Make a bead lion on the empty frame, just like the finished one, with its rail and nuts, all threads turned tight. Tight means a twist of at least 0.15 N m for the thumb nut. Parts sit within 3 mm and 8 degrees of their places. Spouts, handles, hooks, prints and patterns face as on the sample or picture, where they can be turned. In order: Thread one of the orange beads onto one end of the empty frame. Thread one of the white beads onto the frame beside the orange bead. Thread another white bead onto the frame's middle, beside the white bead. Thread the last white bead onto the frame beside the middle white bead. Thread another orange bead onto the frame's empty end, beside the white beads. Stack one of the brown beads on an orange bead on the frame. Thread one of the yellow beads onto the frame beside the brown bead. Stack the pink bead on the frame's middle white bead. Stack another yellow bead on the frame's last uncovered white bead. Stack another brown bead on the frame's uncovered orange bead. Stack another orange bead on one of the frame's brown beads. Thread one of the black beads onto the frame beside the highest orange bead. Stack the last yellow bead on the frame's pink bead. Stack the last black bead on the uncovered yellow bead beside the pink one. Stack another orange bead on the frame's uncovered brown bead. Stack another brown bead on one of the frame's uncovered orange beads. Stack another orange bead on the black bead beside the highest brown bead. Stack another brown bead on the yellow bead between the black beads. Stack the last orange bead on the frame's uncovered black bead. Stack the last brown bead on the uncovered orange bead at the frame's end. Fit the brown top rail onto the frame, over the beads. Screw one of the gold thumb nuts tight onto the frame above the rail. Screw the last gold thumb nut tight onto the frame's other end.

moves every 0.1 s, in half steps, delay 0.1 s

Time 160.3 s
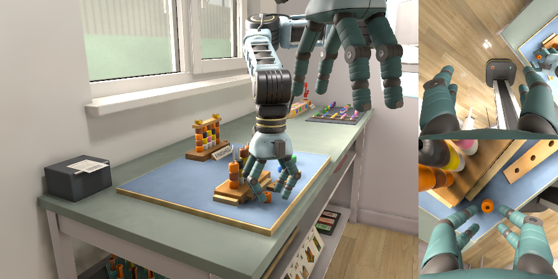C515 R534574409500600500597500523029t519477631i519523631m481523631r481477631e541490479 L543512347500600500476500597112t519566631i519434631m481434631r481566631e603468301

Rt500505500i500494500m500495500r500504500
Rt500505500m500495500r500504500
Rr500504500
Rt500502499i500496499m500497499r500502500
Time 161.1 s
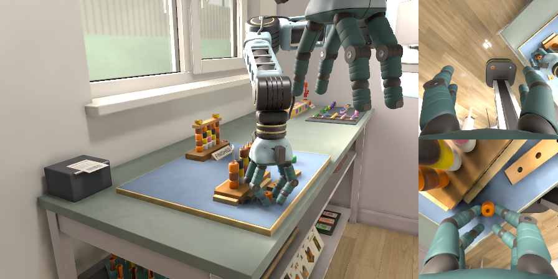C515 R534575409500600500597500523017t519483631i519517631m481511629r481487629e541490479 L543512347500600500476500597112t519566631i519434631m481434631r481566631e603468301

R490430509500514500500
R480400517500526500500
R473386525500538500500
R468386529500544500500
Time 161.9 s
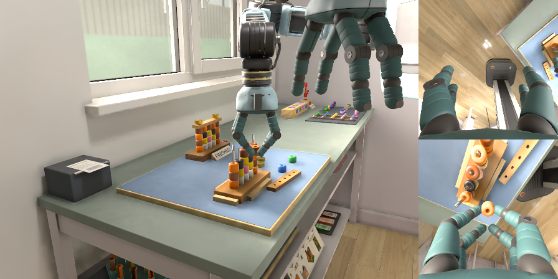C515 R526549414500600500599500489017t519483631i519516631m481508629r481489629e543477488 L543512347500600500476500597112t519566631i519434631m481434631r481566631e603468301

R465478533502548500500
R466486531502544500500
R472492528500538500500
R479498522500530500500
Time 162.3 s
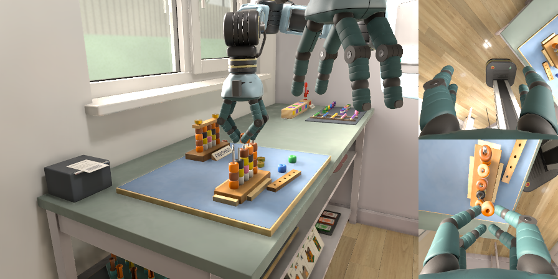C515 R520544420500600500592500461017t519483631i519516631m481508629r481489629e544476491 L543512347500600500476500597112t519566631i519434631m481434631r481566631e603468301

R487504516500520500500
R494508510500512500500
R497508505
R500504502500502502500
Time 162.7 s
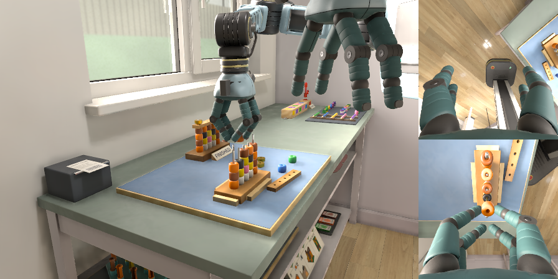C515 R517544423500600500585500448017t519483631i519516631m481508629r481489629e545476493 L543512347500600500476500597112t519566631i519434631m481434631r481566631e603468301

hold
hold
hold
R502506501
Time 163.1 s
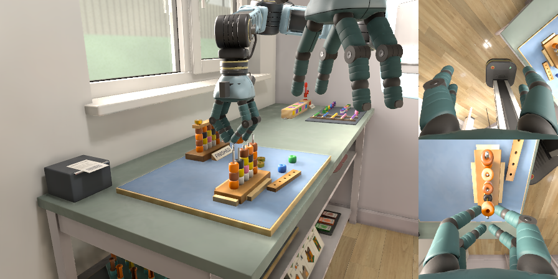C515 R517545423500600500585500447017t519483631i519516631m481508629r481489629e545476493 L543512347500600500476500597112t519566631i519434631m481434631r481566631e603468301

R500516502
R500522502
R500526502
R502530501e497506495
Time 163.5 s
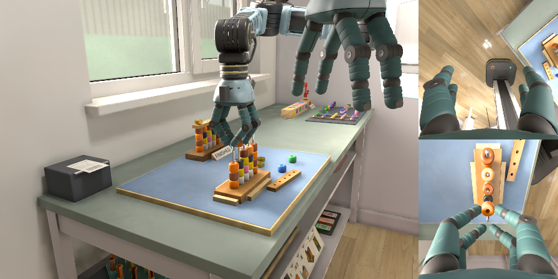C515 R516548423500600500585500447017t519483631i519516631m481508629r481489629e545478493 L543512347500600500476500597112t519566631i519434631m481434631r481566631e603468301

R502536501t500504499i500493498m500501500
R502534500t500501500i500498499m500501500
R502530500t500499500i500501500r500499500
Rt500497500i500503500m500503500r500496500
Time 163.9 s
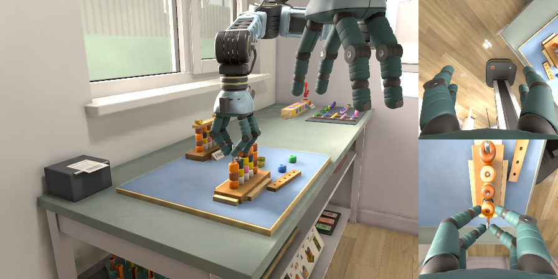C515 R516554423500600500585500447019t519482631i519518632m481508629r481489629e544479492 L543512347500600500477500597112t519566631i519434631m481434631r481566631e603468301

R502508501t500495500i500505500m500505501r500494501
Rt500491500i500508500m500513502r500490502
Rt500495500i500506500m500513502r500490502
Rm500511502
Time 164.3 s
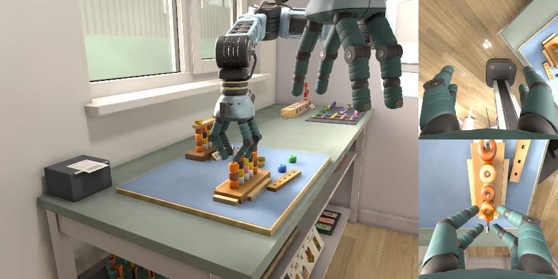C515 R516555423500600500585500447033t519475631i519524632m481518630r481481630e544480492 L543512347500600500476500597112t519566631i519434631m481434631r481566631e603468301

Rr500495501
R502486501
R503464503m500502500r500498500
R503442520496502501500
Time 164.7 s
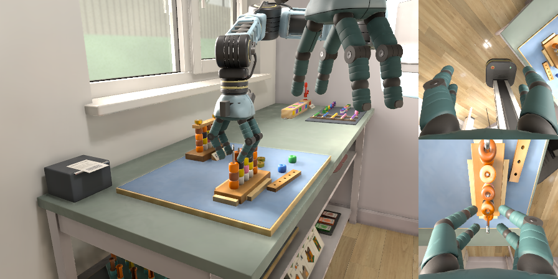C515 R517553423500600500585500447034t519475631i519525632m481524631r481476631e544479492 L543512347500600500476500597112t519566631i519434631m481434631r481566631e603468301

R502430551491502504500
R503436586484502510500
R504454614479502514500
R504474633477502514500
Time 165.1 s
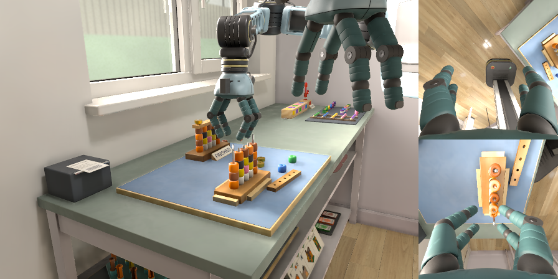C515 R516543435495600492584500446034t519475631i519525632m481525631r481475631e552477508 L543512347500600500476500597112t519566631i519434631m481434631r481566631e603468301

R504486639477502516500
R504490639477502516500
R506490639477502516500
R506490639475502516500
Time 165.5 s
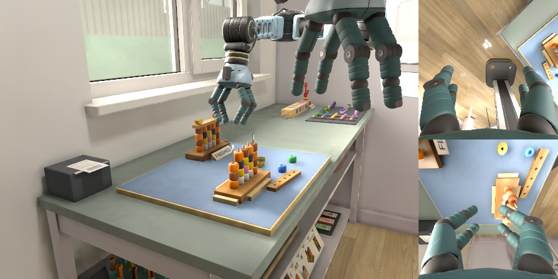C515 R516540458485596478584500445034t519475631i519525632m481525631r481475631e572483530 L543512347500600500476500597112t519566631i519434631m481434631r481566631e603468301

R506490639477502516500
R506490639477504516500
R505490637477504516500e620546526
R503490637477504516500
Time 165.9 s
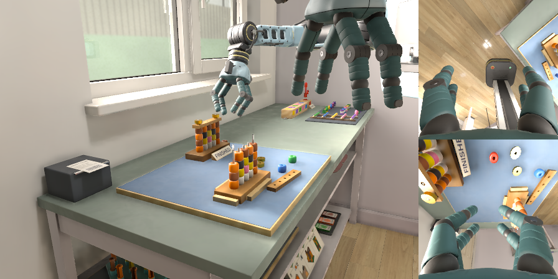C515 R516539478477591466583500444034t519475631i519525632m481525631r481475631e591489538 L543512348500600500476500597112t519566631i519434631m481434631r481566631e603468301

R505490635477502516500
R505492635478502518500
R505492637478502518500e557530496
R506506632478502518500e540532494
